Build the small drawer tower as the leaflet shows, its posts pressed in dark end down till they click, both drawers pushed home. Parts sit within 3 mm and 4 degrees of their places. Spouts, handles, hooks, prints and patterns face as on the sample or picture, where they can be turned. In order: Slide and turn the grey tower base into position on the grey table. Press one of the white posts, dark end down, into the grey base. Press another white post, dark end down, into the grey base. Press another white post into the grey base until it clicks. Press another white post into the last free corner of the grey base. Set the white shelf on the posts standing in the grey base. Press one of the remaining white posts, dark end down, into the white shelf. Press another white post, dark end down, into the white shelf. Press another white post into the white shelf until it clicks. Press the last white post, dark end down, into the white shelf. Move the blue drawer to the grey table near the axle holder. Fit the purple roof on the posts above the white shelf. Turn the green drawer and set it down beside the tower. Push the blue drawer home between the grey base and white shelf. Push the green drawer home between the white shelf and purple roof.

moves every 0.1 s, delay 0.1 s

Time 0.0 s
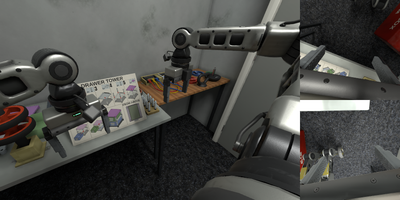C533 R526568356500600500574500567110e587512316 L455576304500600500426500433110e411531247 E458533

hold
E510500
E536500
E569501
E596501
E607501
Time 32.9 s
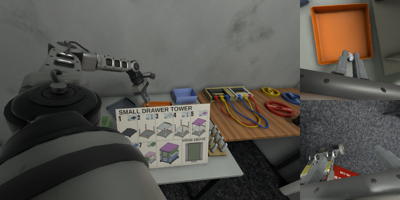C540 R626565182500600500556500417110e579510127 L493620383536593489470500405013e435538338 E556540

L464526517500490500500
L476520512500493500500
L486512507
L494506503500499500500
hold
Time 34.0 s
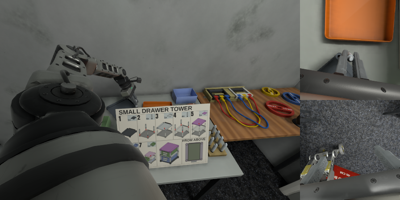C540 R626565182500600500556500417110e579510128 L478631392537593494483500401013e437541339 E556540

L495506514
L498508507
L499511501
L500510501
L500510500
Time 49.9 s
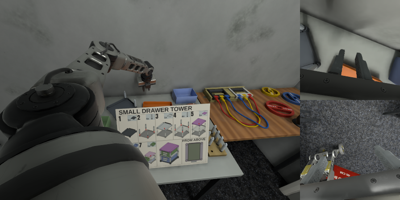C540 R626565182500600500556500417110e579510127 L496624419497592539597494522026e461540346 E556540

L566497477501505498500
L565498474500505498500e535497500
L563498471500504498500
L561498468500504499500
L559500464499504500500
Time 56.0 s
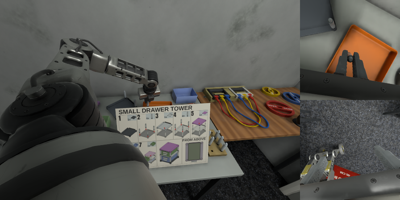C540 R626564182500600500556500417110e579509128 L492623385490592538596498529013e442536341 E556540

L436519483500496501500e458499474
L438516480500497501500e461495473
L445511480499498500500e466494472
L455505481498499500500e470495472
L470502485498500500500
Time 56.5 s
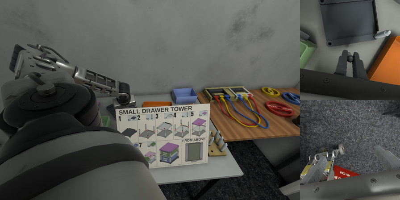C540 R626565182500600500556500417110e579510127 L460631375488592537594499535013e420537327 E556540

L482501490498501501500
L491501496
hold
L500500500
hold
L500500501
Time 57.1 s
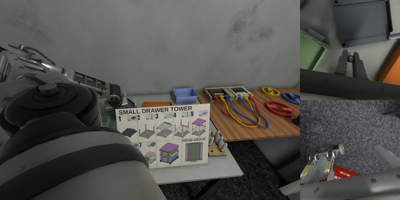C540 R626565182500600500556500417110e579510127 L453632371487593535594500534013e414535321 E556540

L496500503
L490501506
L485502509
L484503510
L489505507
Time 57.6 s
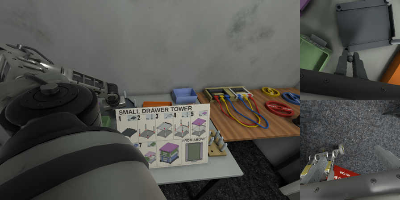C540 R626565182500600500556500417110e579510127 L448632374487593535594500534013e413535320 E556540

L496508503
L500509501
L500509500
L500509500
L500510500
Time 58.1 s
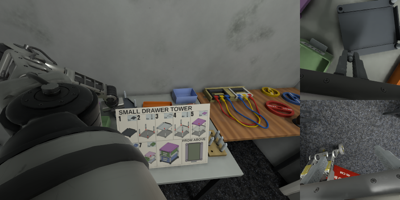C540 R626565182500600500556500417110e579510128 L447636376487593535594500534013e415535322 E556540

L500513499
L499516499
L499517500
L500516500498500499500
hold
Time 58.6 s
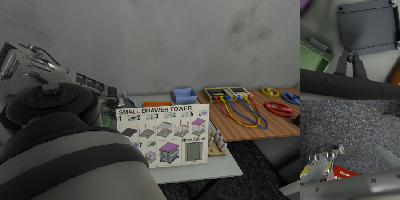C540 R626566182500600501556501417110e579510129 L446637377487592536594500534013e416535324 E556540

hold
L500512500
L500508500
L500505500
L500501500
hold
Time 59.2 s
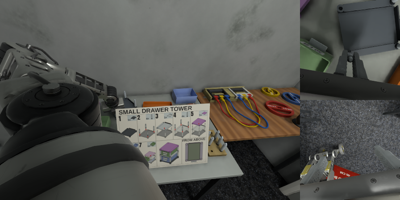C540 R626565182500600500556500417110e579510128 L446637376487593535594500534013e415535323 E556540

L500500500500501500513
hold
L500500500500500500500
hold
hold
hold
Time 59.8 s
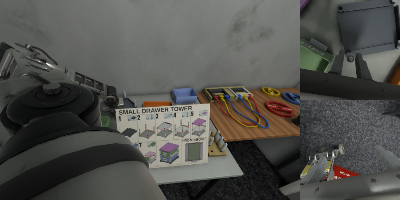C540 R626565182500600500556500417110e579509127 L446637375487593535594500534026e415535322 E556540

L500494500
L501487500
L501479500
L503475502
L511482505500499500500
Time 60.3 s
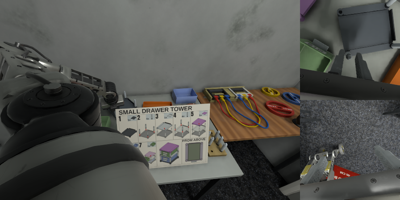C540 R626565182500600500556500417110e579510127 L447630376488593535594500534026e413533320 E556540

L522492509
L538498513
L550499514501501500500
L560500514501502501500
L565500513
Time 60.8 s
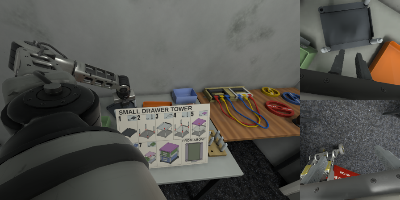C540 R626565182500600500556500417110e579510127 L465626381487593536594500533026e420535327 E556540

L568500510501502500500
L568500507
L568499503500502500500e553506523
L568499500e557504519
L569498497500502500500
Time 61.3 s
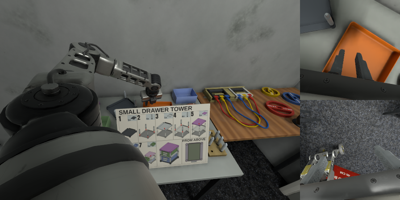C540 R626565182500600500556500417110e579510127 L501626385488592536595500530026e446540343 E556540

L568499493
L568498490500501500500
L567498488499502500500
L567498485498502499500
L566497482498501499500
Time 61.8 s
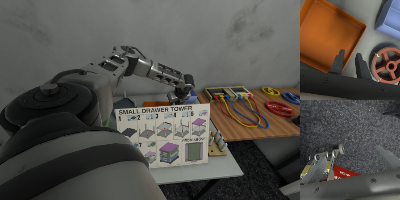C540 R626565182500600500556500417110e579509127 L538625381489593535596501528026e477543346 E556540

L565497477498501499500e558505483
L563497472498502499500e557505478
L560498467499502499500e552506473
L555500460499502499500e547507471
L546501453501503500500e539506472
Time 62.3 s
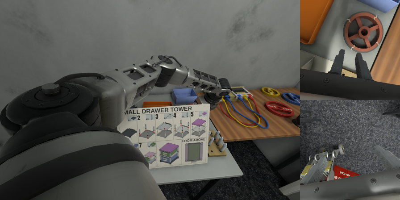C540 R626566182500600500556500417110e579510127 L571624367491594532597501526026e508547336 E556540

L537502451503503500500e532504474
L526502454503503500500
L515503460502503500500
L507502471501503500500
L502501481
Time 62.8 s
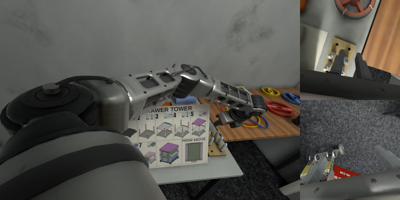C540 R626565182500600500556500417110e579510128 L586625343492593536598500520026e523549324 E556540

L500500491500501499500
hold
L500500501500500500500
hold
hold
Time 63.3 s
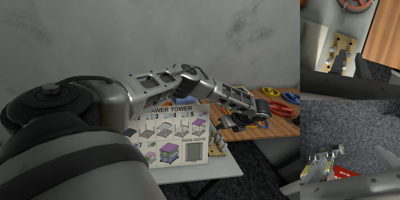C540 R626565182500600500556500417110e579510127 L587625340493593537598500519026e523549324 E556540

L500506500
L500513500
L500522500
L500527499
L499524499
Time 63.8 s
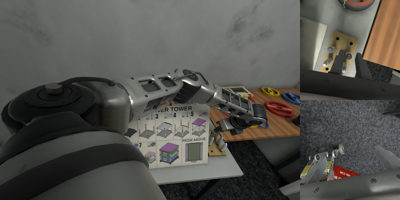C540 R626565182500600500556500417110e579510127 L587632340493593536598500519026e524552322 E556540

L499516500
L500508500
hold
hold
L500499500500500500474
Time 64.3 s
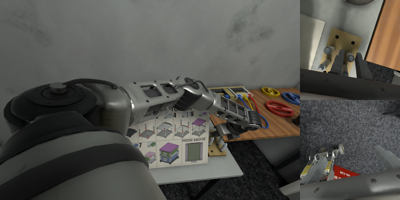C540 R626565182500600500556500417110e579510127 L586638339493593536598500519026e525557319 E556540

hold
hold
hold
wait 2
L500494500
L500488501
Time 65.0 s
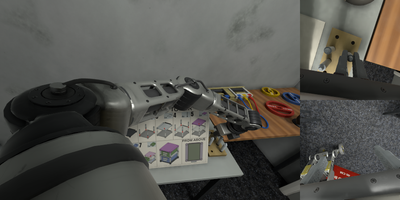C540 R626565182500600500556500417110e579510127 L586638339493593536598500519013e525557319 E556540

L499485505500498500500
L496485511500496500500
L491485523500493500500e493489511
L485486535500491499500e489489515
L478485546500491498500e483489521
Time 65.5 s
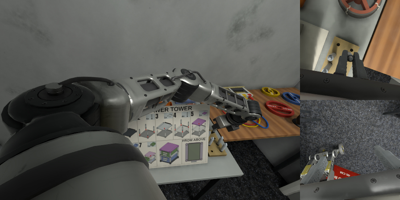C540 R626565182500600500556500417110e579509128 L584629347491593536596500526013e523552324 E556540

L471485553502492498500
L464486554503494499500
L458488551502495499500
L453489547501495500500
L449491543500494500500e459488521
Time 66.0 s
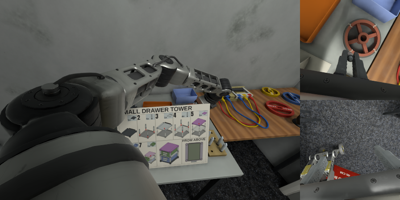C540 R626565182500600500556500417110e579510127 L565622374488592537592496538013e508547336 E556540

L445493538500494501500
L442494535499494501500
L440496531498494501500
L439497529497494501500
L438498525497494501500
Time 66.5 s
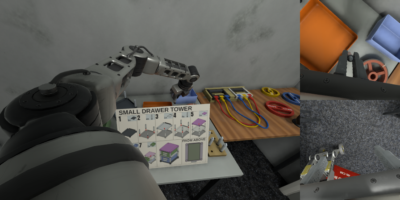C540 R626566182500600500556500417110e579510127 L535619393483593534588498548013e485543345 E556540

L437499522498494500500
L435501519498494500500
L434502516498495500500
L434503513499495500500
L434505511499496500500
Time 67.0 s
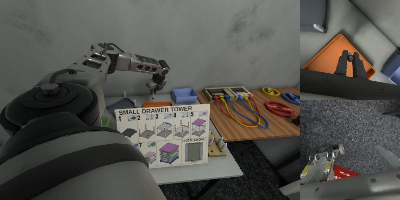C540 R626566182500600500556500417110e579510127 L500619403480594528582500557013e461541346 E556540

L433507508499497501500
L433508505500497501500
L434509501
L434511497
L435513492501501500500
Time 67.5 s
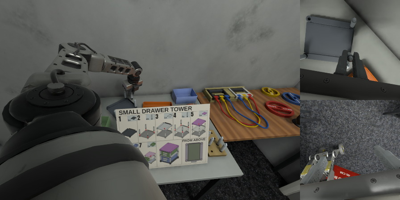C540 R626565182500600500556500417110e579510127 L464624406478594527579501561013e440539340 E556540

L438515487502502501500
Re500501500 L447513484502502501500e471495481
L458511484501502501500
L472508487501502500500
L482505491
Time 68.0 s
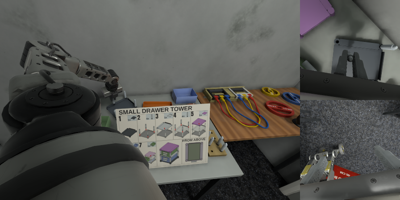C540 R626565182500600500556500417110e579510127 L436630398478593530581500558013e424536331 E556540

L492502496
hold
hold
L494500502
L488501503
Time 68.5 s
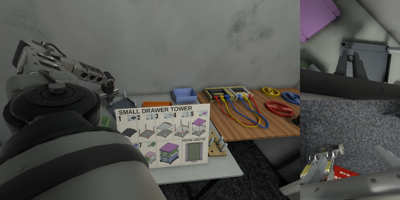C540 R626565182500600500556500417110e579510127 L433631397478593531582500558013e422535329 E556540

L483503505
L482505506
L487507504
L494508501
L499509500
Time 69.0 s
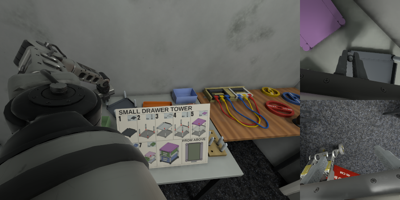C540 R626565182500600500556500417110e579510127 L425634399478593531582500558013e422535329 E556540

L500510500
L500510500
L500510500
L500512500
L500516500
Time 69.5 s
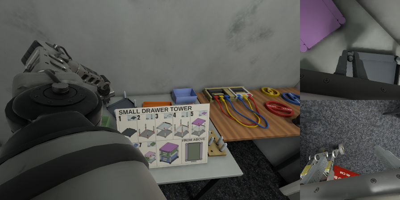C540 R626566182500600501556500417110e579510128 L425637400478592532581500558013e425536332 E556540

L500517500
hold
L500516500
hold
L500515500
L500512500
L500508500
